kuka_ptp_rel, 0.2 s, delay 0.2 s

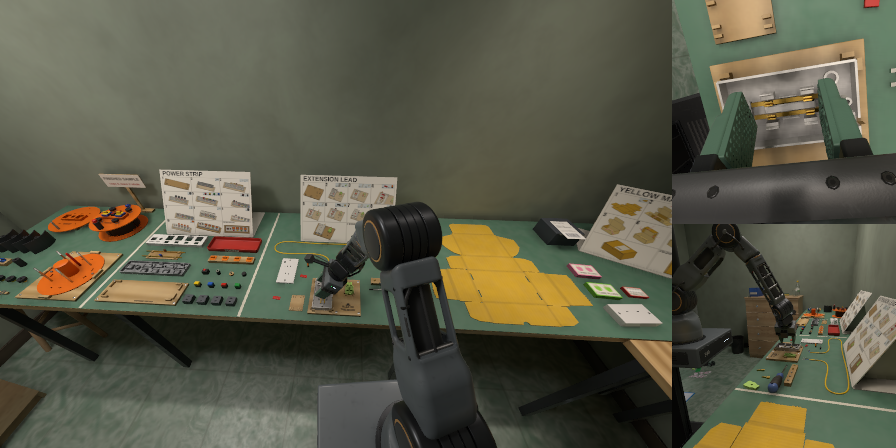R joints -13 38 113 59 34 57, 476 184 61, 6 50 -86, 99 -11 0, 50. Torso joints 508. Base. Camera 24 162 745, 75 -4 -65, -6 -100 0

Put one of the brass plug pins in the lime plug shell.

PTP_REL {A1 0.61, A2 0.13, A3 -0.49, A4 -2.82, A5 1.32, A6 -0.40}
